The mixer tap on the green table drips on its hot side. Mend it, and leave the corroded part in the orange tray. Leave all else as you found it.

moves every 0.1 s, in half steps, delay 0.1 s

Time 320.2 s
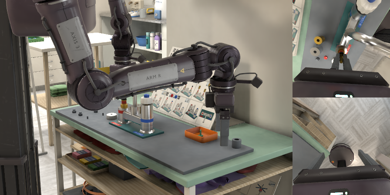C515 R547612559500600500495500400110e463568524 L475623712500600500432500427011e460479701

L497500497500608500511
L497500497500568500500
L498498496500524500500
hold
hold
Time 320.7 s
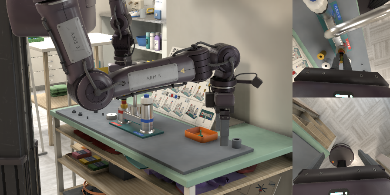C515 R547612559500600500495500400110e463568524 L475623712500600500402500482016e462479701

L497498499
L497498499500492500500
L499498498500452500500
L499498498500408500500
L497498499500390500500
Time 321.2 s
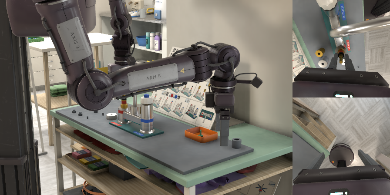C515 R547612559500600500495500400110e463568524 L475623712500600500410500457022e461479701

L497498499500388500500
L497498499502388499500
L499498498502386499500
L498498496500386500500
L497498499500386500500
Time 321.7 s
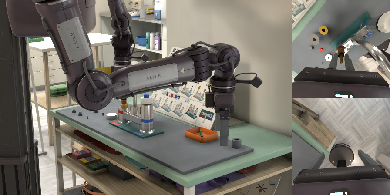C515 R547612559500600500495500400110e463568524 L475623712500600500495500400022e457480702

L497498499500388500500
L497498499500388500500
L497498497500386500500
L497498497502386499500
L499498498502388499500
